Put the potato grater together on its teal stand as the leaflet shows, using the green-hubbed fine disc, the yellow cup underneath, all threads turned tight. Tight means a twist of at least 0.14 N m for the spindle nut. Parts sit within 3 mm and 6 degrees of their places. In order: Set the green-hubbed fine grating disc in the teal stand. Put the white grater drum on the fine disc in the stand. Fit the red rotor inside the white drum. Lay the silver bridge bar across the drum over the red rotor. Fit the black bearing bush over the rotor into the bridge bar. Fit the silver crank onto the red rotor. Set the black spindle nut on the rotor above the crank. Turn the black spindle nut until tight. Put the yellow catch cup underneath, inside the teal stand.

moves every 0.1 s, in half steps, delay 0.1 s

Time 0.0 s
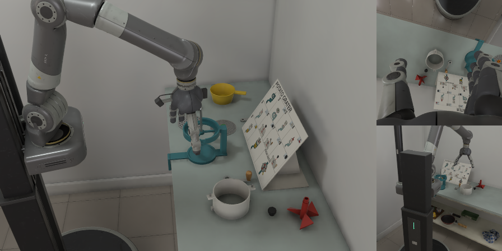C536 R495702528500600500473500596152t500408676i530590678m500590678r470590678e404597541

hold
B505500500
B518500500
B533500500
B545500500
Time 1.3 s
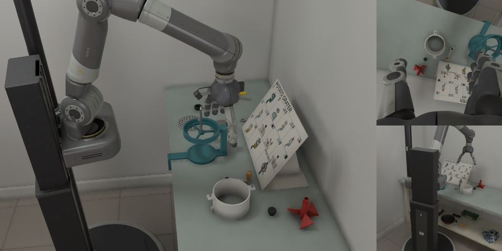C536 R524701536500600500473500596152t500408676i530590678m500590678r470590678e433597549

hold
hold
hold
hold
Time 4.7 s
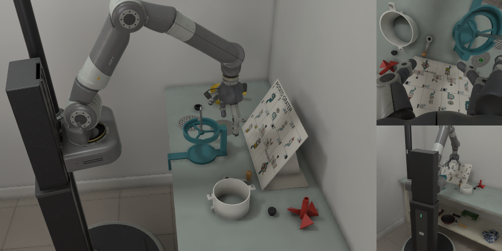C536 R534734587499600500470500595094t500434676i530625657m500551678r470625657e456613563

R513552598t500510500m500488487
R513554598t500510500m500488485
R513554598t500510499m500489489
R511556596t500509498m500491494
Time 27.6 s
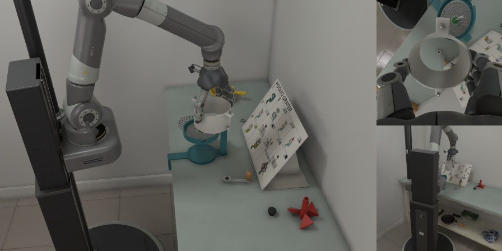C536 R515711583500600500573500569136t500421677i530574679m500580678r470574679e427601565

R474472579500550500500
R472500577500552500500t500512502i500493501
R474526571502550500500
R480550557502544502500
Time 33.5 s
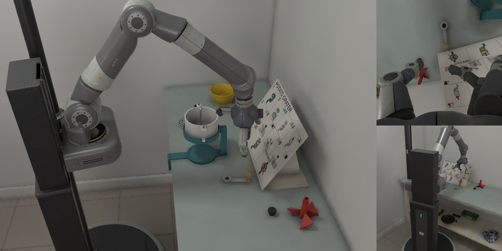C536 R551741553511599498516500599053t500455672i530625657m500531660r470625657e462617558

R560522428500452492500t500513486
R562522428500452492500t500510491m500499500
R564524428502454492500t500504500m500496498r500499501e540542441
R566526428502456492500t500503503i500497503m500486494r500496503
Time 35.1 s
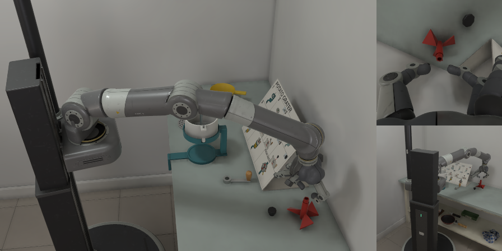C536 R599764515517598511445500583036t500469658i530625657m500528660r470625657e494671528

R502500500
hold
hold
R500500502
R500508502
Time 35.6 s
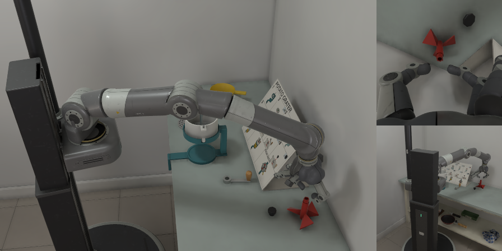C536 R599764515517598511445500583036t500469658i530625657m500528660r470625657e494671528

R500520502
R500538502
R500548502502500498500
R500548502
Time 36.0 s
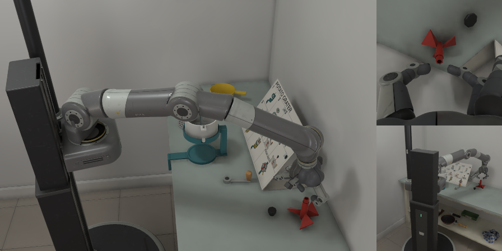C536 R599770516517598511444500583036t500469658i530625657m500528660r470625657e495675528

R500538500
R500528500
R500516500
R500508498
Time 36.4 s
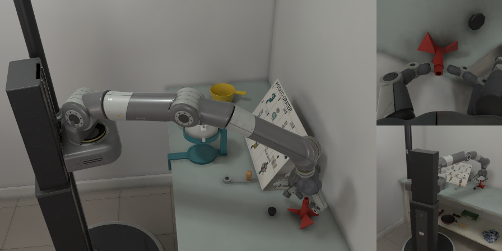C536 R599778516518598512445500583036t500469658i530625657m500528660r470625657e495679527

R500504500
hold
hold
hold
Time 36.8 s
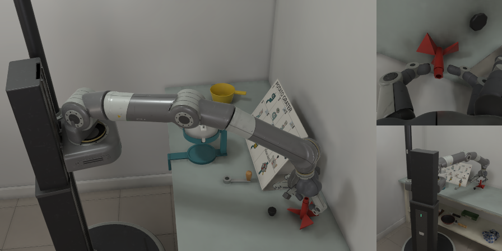C536 R599779516518598512445500583036t500469658i530625657m500528660r470625657e495679527

Rt500505500m500495500
hold
Rt500505500m500495500
Rt500504500m500495500
Rm500495500
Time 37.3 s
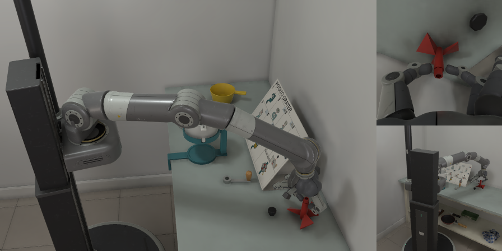C536 R599779516518598512445500583027t500473658i530625657m500523660r470625657e495679527

Rt500503500m500495500
Rt500503500m500495500
Rt500504500m500499500
Rt500502498i500498502m500495497r500498502
Rt500505496i500493506m500490494r500493506
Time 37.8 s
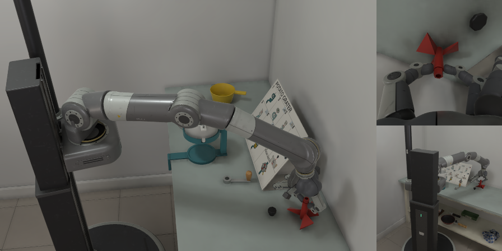C536 R599779516518598512445500583019t500477659i530625657m500519660r470624657e495679527

Rt500507495i500493506m500485492
Ri500492506m500487493r500492506
Rt500508497i500492506m500486494r500492506
Ri500492506r500492506
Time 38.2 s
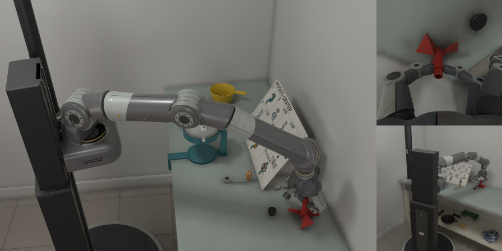C536 R599779516518598512445500583017t500477657i530616664m500517659r470615664e495679527

Ri500492505r500492505
Ri500492505r500492505
Rt500508496i500492505r500492505
R500494500i500492505r500492505
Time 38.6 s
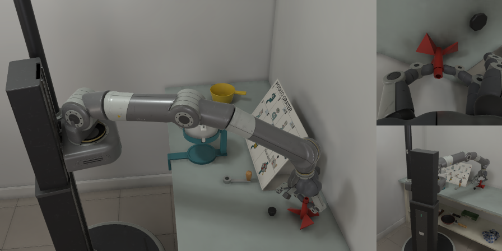C536 R599779516518598512445500583017t500477657i530606671m500517660r470606671e495679527

R498484500i500492505r500492504
R490466500
R478446499
R460434501i500499500r500496502
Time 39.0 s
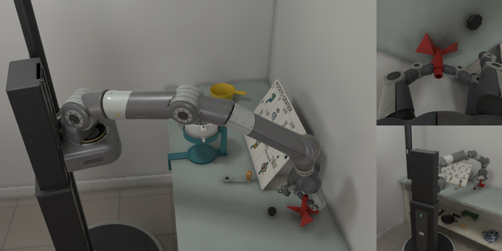C536 R597772516518598512445500583017t500477657i530599675m500517660r470598675e493671527

R440434506
R430436512
R423434522i500498501m500486493
R417432536
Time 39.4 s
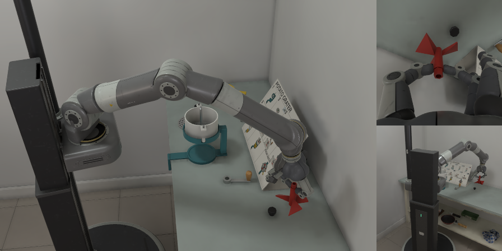C536 R582757518519598512445501583017t500477657i530598675m500517660r470595677e482645526

R416432551
R422434562e439412540
R428438570500496504500
R430440574500494504500
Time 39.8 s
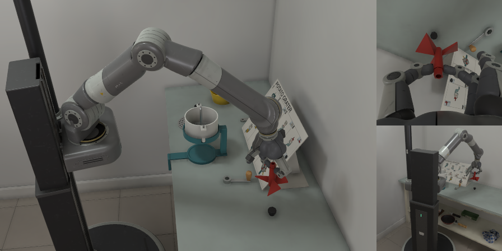C536 R564743531518598512444501583017t500477657i530596676m500517660r470595677e467625534

R432440578500494502500
R436440580500492502500
R439444584502490502500
R439446586502490502500
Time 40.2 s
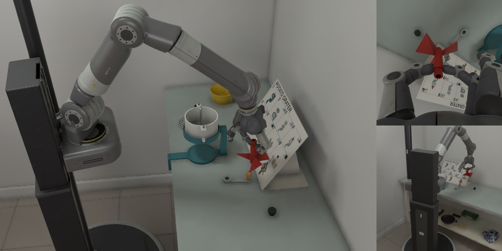C536 R549730549518598512439501579017t500477657i530596676m500517660r470595677e452612542

R439448586500490504500
R439448588500490504500
R439450590500490502500
R439452588500490502500
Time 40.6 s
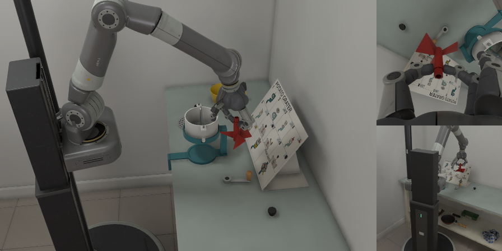C536 R535718568516598513434501575017t500477657i530596676m500517660r470595677e437604550

R439454590502488502500
R439460592502488502500
R437466594500490502500
R437472594500490500500
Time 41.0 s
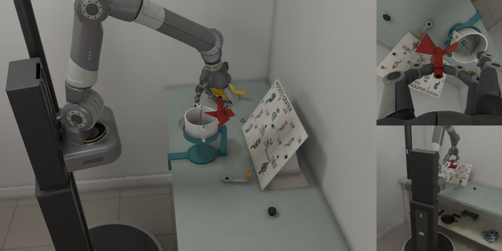C536 R521710588515598514428501569017t500477657i530596676m500517660r470595677e424600556

R439484588502490502500
R446498578502492502500
R458510565500494502500
R469516547500496500500
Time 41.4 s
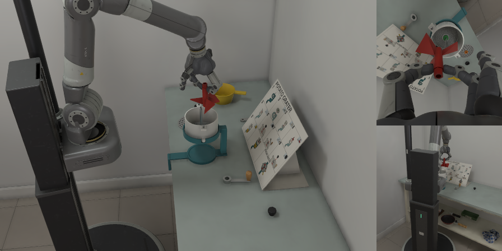C536 R509709606514598515424501565017t500477657i530596676m500517660r470595677e418599558

R481518527
R492514510
R498510502502498502500
hold
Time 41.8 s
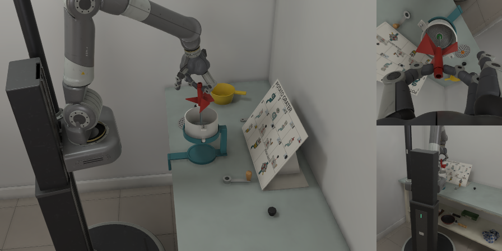C536 R506712609513598516423500564017t500477657i530596676m500517660r470595677e419599559

hold
R500500500
hold
hold
R500502500
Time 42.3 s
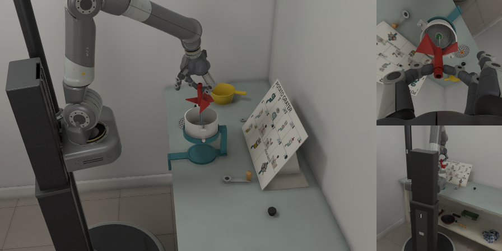C536 R507712609513598516423500564017t500477657i530596676m500517660r470595677e419599559

R500504500
R500510502
R500516500
R500522500
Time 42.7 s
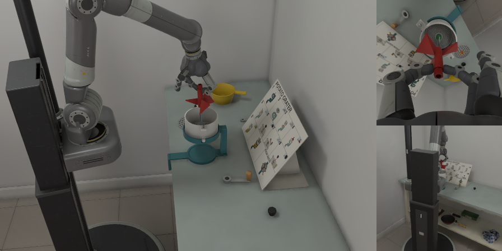C536 R507714610513598516423500564017t500477657i530596676m500517660r470595677e420599559

R502530500
R502548500
R500568498
R500578498
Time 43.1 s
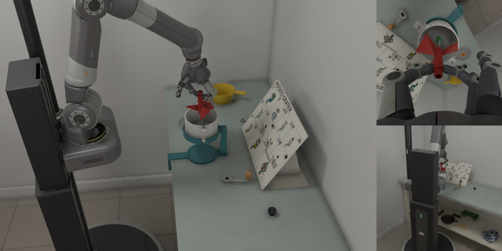C536 R507725610513598516423500564017t500477657i530596676m500517660r470595677e427601559

R500578498
R500564498
R500548498
R500530500
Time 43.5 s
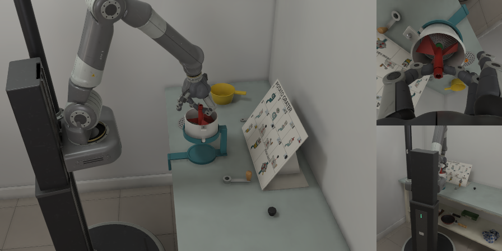C536 R507740609513598516423500564017t500477657i530596676m500517660r470595677e438604560

R500516500
R500508500
hold
hold
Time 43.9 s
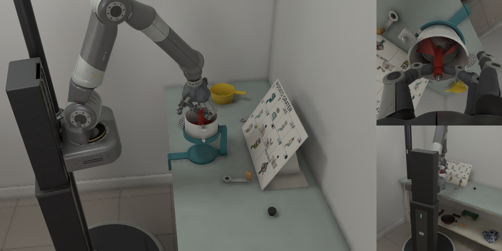C536 R507742609513598516423500564020t500476658i530596676m500519660r470595677e439605561

Rt500506498m500489495
Rt500502499m500496498
Rt500499500m500501500
Rt500498500m500502500
Rt500497500m500503500
Rt500496500m500504500
Rt500491501i500514492m500510500r500515492
Rt500493500i500517490m500508500r500520488
R500498500t500497500i500516490r500521487
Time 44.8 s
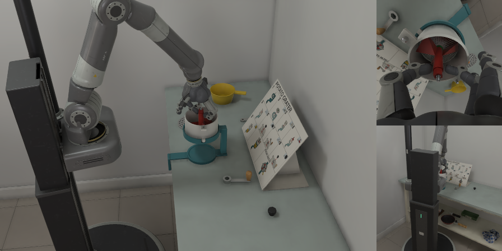C536 R507743609513598516423500564034t500469658i530606671m500527660r470606671e439605561

Ri500516489r500516489
R500498500t500499500i500513490m500503500r500512491
R500488500t500493502i500510492m500508502r500507494
R500474500t500493503
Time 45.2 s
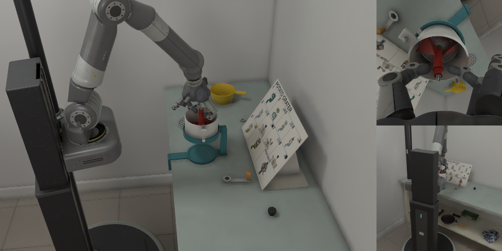C536 R507741609513598516423500564040t500467658i530621660m500531660r470623659e438604560

R500450500i500504496r500502498
R500432500m500502501r500504496
R502430498498500502500
R500436500494500504500i500503497
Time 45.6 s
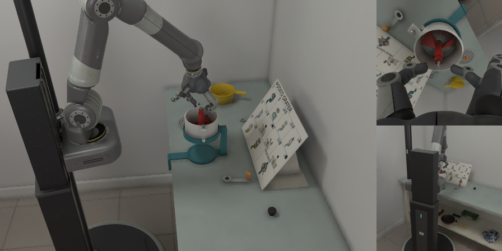C536 R507728609513598516423500564051t500462660i530621660m500536662r470622660e429601559

R502444502488500510500
R502452504482500515500
R504460502482500515500i500503497
R504466502484500514500
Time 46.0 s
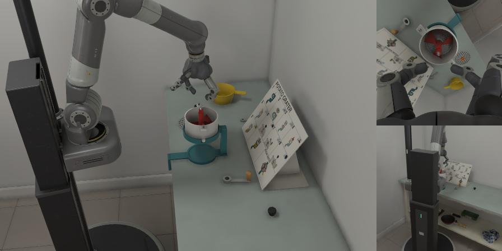C536 R507717609504600505423500563051t500462661i530620661m500536662r470622660e429601561

R502474500490502508500
R500482500496500504500i500503497
R500490500
R502496500i500503497
